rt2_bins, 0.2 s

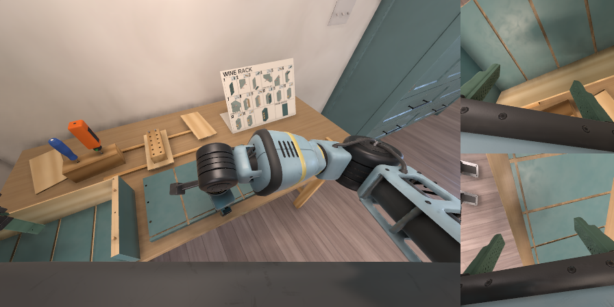R 386 46 135, 22 10 -97, 85 46 24, 109. L 296 522 169, 6 -2 -100, 24 97 0, 110. Base. Head 0 50. Camera 183 0 564, 64 0 -77, 0 -100 0

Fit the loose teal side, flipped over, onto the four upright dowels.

0 129 130 127 132 128 122 2 151 99 128 127 132 110 0 128 128 128 128 128
